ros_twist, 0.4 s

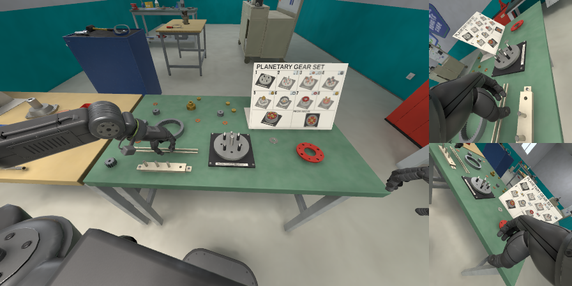R 352 -340 191, 0 0 -100, 82 58 0, 40, tips 13 13 105, 18 66 105, 3 65 105, -10 66 102, -23 68 92. L 390 271 107, 1 0 -100, -81 59 -1, 20, tips 12 -23 104, 20 -55 106, 5 -56 105, -9 -34 55, -18 -32 50. Base. Head 16 47. Camera 127 22 494, 65 18 -74, 27 -96 0

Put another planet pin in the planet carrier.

right_twist: {linear: {x: 0.001, y: 0.000, z: 0.000}, angular: {x: 0.00, y: 0.00, z: 0.00}}
right_gripper: {position: 0.040}
right_thumb: {thumb_x: 0.000, thumb_y: 0.000, thumb_z: 0.000}
right_index: {index_x: 0.000, index_y: 0.000, index_z: 0.000}
right_middle: {middle_x: 0.000, middle_y: 0.000, middle_z: 0.000}
right_ring: {ring_x: 0.000, ring_y: 0.000, ring_z: 0.000}
right_little: {little_x: 0.000, little_y: 0.000, little_z: 0.000}
left_twist: {linear: {x: -0.007, y: 0.007, z: -0.036}, angular: {x: 0.00, y: 0.00, z: 0.00}}
left_gripper: {position: 0.019}
left_thumb: {thumb_x: 0.000, thumb_y: 0.000, thumb_z: 0.000}
left_index: {index_x: 0.000, index_y: 0.000, index_z: 0.000}
left_middle: {middle_x: 0.000, middle_y: 0.000, middle_z: 0.000}
left_ring: {ring_x: 0.000, ring_y: 0.000, ring_z: 0.000}
left_little: {little_x: 0.000, little_y: 0.000, little_z: 0.000}
cmd_vel: {linear: {x: 0.000, y: 0.000}, angular: {z: 0.000}}
head: {pan: 0.00, tilt: 0.00}
